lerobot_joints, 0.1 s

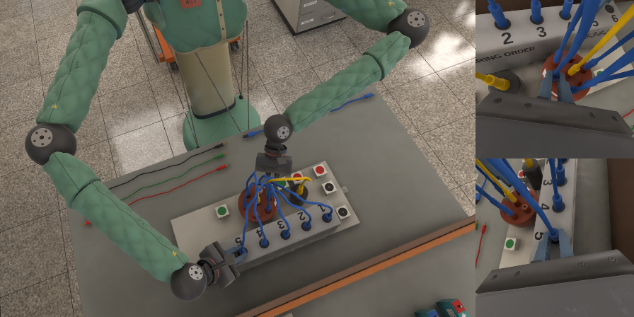R joints 84 37 -97 68 -43 70 -88, 928 -175 991, -20 69 -70, 96 26 -1, 16. L joints 80 37 -98 115 -145 56 66, 783 -17 979, 61 -35 -71, -50 -87 0, 11. Torso joints 754. Base. Camera 1082 -183 1952, -42 10 -90, 35 93 -6
{"right_j1.pos": 84.0, "right_j2.pos": 37.1, "right_j3.pos": -97.5, "right_j4.pos": 68.1, "right_j5.pos": -43.4, "right_j6.pos": 70.3, "right_j7.pos": -87.6, "right_grip.pos": 15, "left_j1.pos": 80.1, "left_j2.pos": 36.5, "left_j3.pos": -97.9, "left_j4.pos": 114.5, "left_j5.pos": -144.7, "left_j6.pos": 55.6, "left_j7.pos": 66.3, "left_grip.pos": 10, "t1.pos": 754.1, "forward.pos": 0.0, "left.pos": 0.0, "turn_left.pos": 0.0}

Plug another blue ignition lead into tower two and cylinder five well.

{"right_j1.pos": 84.2, "right_j2.pos": 37.4, "right_j3.pos": -97.6, "right_j4.pos": 68.7, "right_j5.pos": -43.9, "right_j6.pos": 69.6, "right_j7.pos": -87.5, "right_grip.pos": 29, "left_j1.pos": 80.0, "left_j2.pos": 36.5, "left_j3.pos": -97.8, "left_j4.pos": 114.6, "left_j5.pos": -144.9, "left_j6.pos": 55.7, "left_j7.pos": 66.4, "left_grip.pos": 24, "t1.pos": 755.2, "forward.pos": 0.0, "left.pos": 0.0, "turn_left.pos": 0.0}
